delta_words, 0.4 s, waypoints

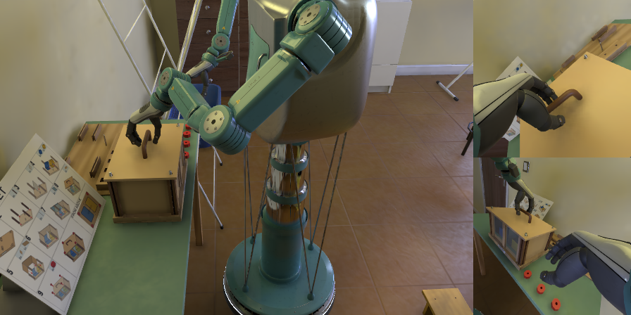R -149 655 1325, 1 89 -45, -91 -17 -37, 26, tips 15 26 124, 24 67 125, 7 67 125. L -278 655 1037, 0 100 0, 100 0 7, 33, tips 15 -23 124, 24 -71 125, 6 -71 126. Base. Camera 1597, 0 57 82, 100 1 0

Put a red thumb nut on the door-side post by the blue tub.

R open 1t500500500i500500500m500500500 L up 50 away 1 close 1t500500500i500501500m500500500 B500500500
